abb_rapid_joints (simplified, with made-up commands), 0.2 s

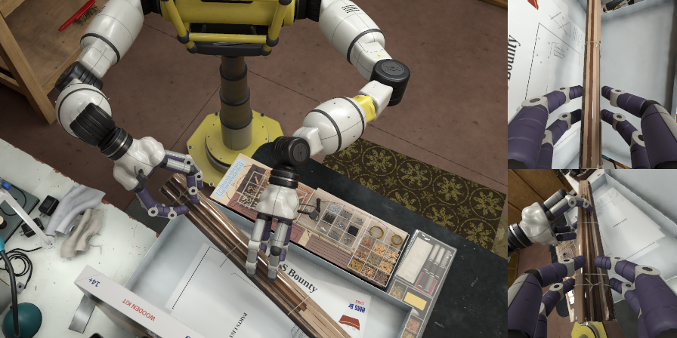R joints 95 15 -48 55 90 -88 100, 940 -50 429, 25 65 -71, 59 -69 -42, 16, tips 29 -25 228, 29 16 226, -29 49 234, -29 -50 234. L joints 101 27 -86 74 -125 52 43, 1111 179 364, 87 -17 -46, 44 -16 88, 34, tips 29 29 233, 29 -30 234, -29 -30 233, -29 29 233. Torso joints 561. Camera 1586 178 1766, -49 -3 -87, -5 100 0
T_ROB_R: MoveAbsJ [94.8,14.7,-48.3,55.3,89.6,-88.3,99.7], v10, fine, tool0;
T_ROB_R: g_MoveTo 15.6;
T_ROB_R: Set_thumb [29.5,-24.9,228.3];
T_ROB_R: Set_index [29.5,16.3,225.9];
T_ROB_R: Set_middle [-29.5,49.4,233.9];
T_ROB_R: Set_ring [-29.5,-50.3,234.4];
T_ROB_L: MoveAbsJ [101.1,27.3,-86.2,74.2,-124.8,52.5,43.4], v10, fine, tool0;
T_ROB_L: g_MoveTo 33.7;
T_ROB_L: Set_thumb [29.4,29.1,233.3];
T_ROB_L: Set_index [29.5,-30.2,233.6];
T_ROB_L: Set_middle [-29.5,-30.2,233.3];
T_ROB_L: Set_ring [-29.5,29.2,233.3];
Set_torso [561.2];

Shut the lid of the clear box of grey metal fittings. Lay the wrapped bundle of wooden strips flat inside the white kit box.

T_ROB_R: MoveAbsJ [95.8,13.0,-49.6,50.6,87.9,-87.5,97.3], v150, fine, tool0;
T_ROB_R: g_MoveTo 19.6;
T_ROB_R: Set_thumb [29.5,-27.2,228.9];
T_ROB_R: Set_index [29.5,19.1,227.0];
T_ROB_R: Set_middle [-29.5,17.4,225.4];
T_ROB_R: Set_ring [-29.5,-17.3,224.9];
T_ROB_L: MoveAbsJ [99.4,25.7,-86.4,70.4,-125.0,49.0,43.3], v200, fine, tool0;
T_ROB_L: g_MoveTo 18.9;
T_ROB_L: Set_thumb [29.5,4.8,223.8];
T_ROB_L: Set_index [29.5,6.6,218.1];
T_ROB_L: Set_middle [-29.5,5.6,218.5];
T_ROB_L: Set_ring [-29.5,-5.9,218.7];
Set_torso [559.7];
